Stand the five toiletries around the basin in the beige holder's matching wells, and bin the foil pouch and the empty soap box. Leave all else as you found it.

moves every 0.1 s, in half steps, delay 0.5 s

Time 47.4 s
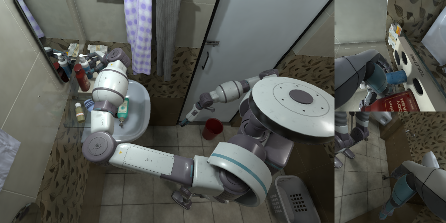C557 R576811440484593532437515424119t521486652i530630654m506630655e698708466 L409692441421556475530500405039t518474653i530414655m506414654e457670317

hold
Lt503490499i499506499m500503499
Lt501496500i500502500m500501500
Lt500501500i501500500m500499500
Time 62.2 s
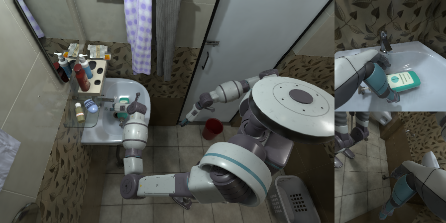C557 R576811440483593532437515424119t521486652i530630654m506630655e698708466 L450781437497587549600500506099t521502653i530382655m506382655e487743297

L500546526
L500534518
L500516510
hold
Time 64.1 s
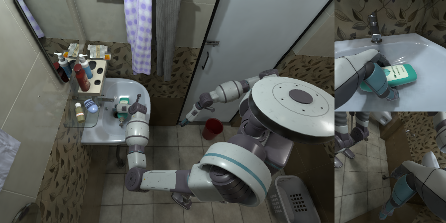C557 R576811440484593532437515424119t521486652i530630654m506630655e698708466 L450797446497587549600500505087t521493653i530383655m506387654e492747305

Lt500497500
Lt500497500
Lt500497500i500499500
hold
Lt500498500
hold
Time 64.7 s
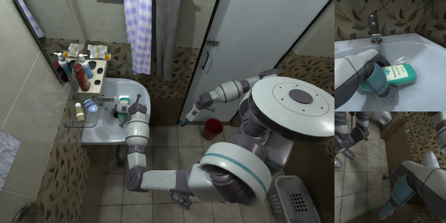C557 R576811440484593532437515424119t521486652i530630654m506630655e698708466 L450797446497587549600500505081t522486653i530382655m506386655e492747305

Lt500498500i500499500
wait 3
Lt499499500
hold
hold
Lt500499500
hold
Lt500504500
Lt501495500i500505501m500503500
Lt501483498i500513502m500507500
Lt502469494i500521502m500511499
Lt502470493i500519501m500513499
Lt502470492i499520499m500515498
Lt502470492i499521499m501516498
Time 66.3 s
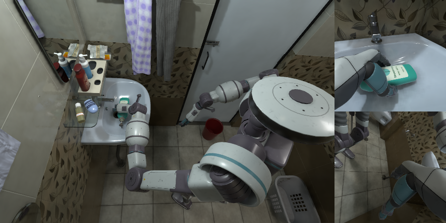C557 R576811440484593532437515424119t521486652i530630654m506630655e698708466 L450797446497587549600500505079t521483653i530380655m506386655e492747305

hold
Li500520500
hold
hold
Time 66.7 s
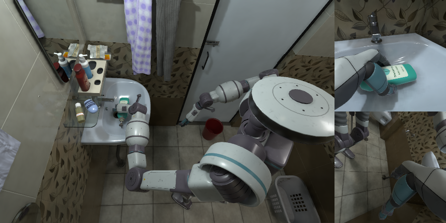C557 R576811440484593532437515424119t521486652i530630654m506630655e698708466 L450797446497587549600500505068t522476653i530387656m505388655e492747305

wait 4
L514472498498502502500
L530444498498504504500
L552424497494510512500e484486492
L572418491490516520500e480482492
L582416489486522524500e480480496
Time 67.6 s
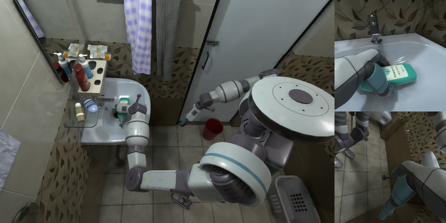C557 R576811440484593532437515424119t521486652i530630654m506630655e698708466 L450797446497587549600500505068t522477653i530388655m506389654e492747305

L584416491486524526500e480478502
L578416491484524528500e478474510
L574412491484522528500e476470516
L568406491484522526500e472464524
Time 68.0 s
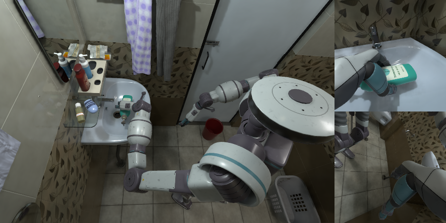C557 R576811440484593532437515424119t521486652i530630654m506630655e698708466 L460783444493589546600509498068t521477653i530388655m506389654e489745304

L562402493482522526500e470458530
L550396493482522526500e468452534
L540390495482520524500e468444538
L528390494482518522500e465438540
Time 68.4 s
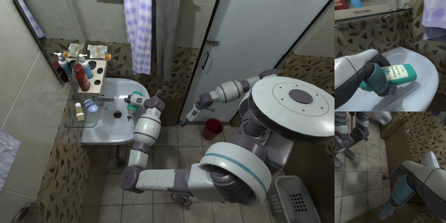C557 R576811440483593532437515424119t521486652i530630654m506630655e698708466 L477765442482591538594527480068t521477653i530388655m506389654e485740305

L514386498484516522500e465432540
L498388500482514520500e466428538
L484386504482514520500e464420534
L468394508480514522500e462414523
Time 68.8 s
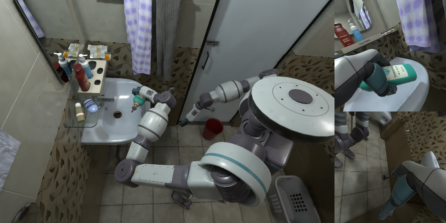C557 R576811440483593532437516424119t521486652i530630654m506630655e698708466 L488743440470591529583540462068t522477653i530388656m506389654e478730312

L452402513478516522500e464410514
L438410517476518520500e466412504
L430420521474520520500e468416498
L424434523474520520500e472422494
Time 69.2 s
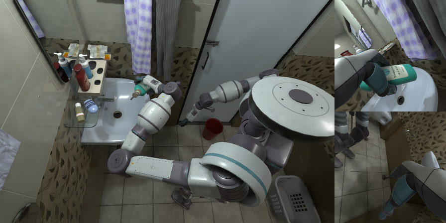C557 R576811440483593532437515424119t521486652i530630654m506630655e698708466 L487719440458588522571546447068t522477653i530388656m506389654e470714319

L420438525474520520500e478426490
L418444525474520520500e482432490
L414450525474520520500e484436490
L410458527474520518500e486444492
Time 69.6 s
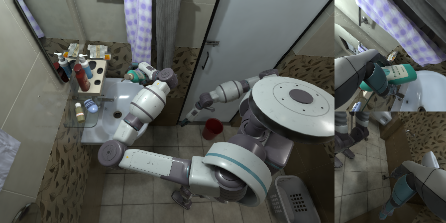C557 R576812440484593532437515424119t521486652i530630654m506630655e698708466 L474700443447584511556545430068t522477653i530388656m506389654e463696321

L408458529476522518500e490446496
L406462529474522518500e494448500
L406466529474520518500e498450506
L406466531474520518500e500452510
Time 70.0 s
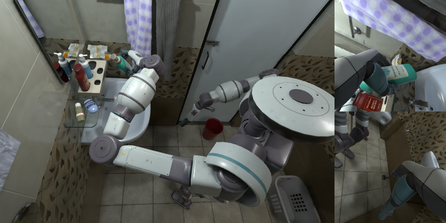C557 R576812440484593532437515424119t521486652i530630654m506630655e698708466 L455688448436577503538535414068t522477653i530388656m506389654e459680320

L406470531474520518500e502456514
L408480525478520516500e504466514
L416488519482516514500e504476512
L434504509488510510500e502490506
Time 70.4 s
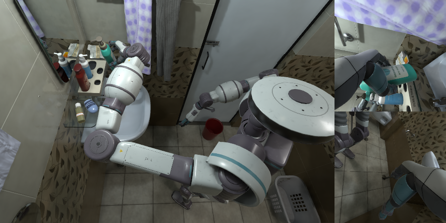C557 R576811440484593532437516424119t521486652i530630654m506630655e698708466 L434680454427568498521519404068t523477653i530388656m506389654e458668321

L456518501494506504500
L478514500498504502500
L494502500
hold
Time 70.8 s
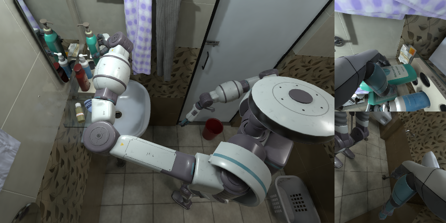C557 R575811440483593532437515424119t521486652i530630654m506630655e698708466 L414674460419559496507503400068t523477653i530388656m506389654e458660324

hold
hold
hold
L500500498
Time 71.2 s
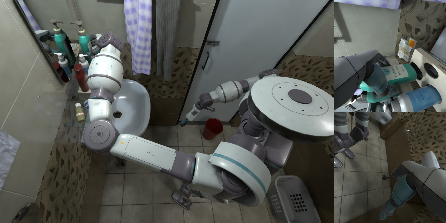C557 R575811440484593532437516424119t521486652i530630654m506630655e698708466 L408677460418557497503499400068t523477653i530388656m506389654e458661324

Lt500469492i499519500m500514499
hold
hold
L502500500t499474494i499515500m500512499
L500504500500500498500t499477495i499513500m501511499
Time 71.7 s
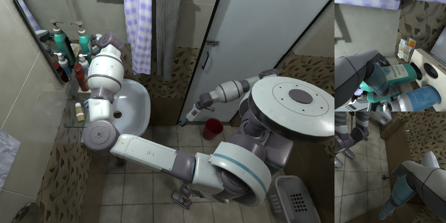C557 R576811440484593532437515424119t521486652i530630654m506630655e698708466 L408677460418557497503499400068t523477653i530388656m506389654e458661324

L498506500t498480496i499511500m501510499
L498506500t498482496i499510500m501509499
L498508500t498483497i499509501
L500508500502500498500t498484497m500508499
L502508500i499508501
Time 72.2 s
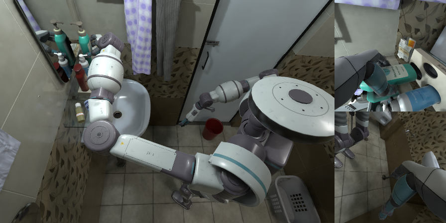C557 R576811440484593532437515424119t521486652i530630654m506630655e698708466 L408678460418557497503499400068t523477653i530388655m506389654e458661324

L502508500500500500500
L502508500t499485498i500507500
L502508500
L502508500
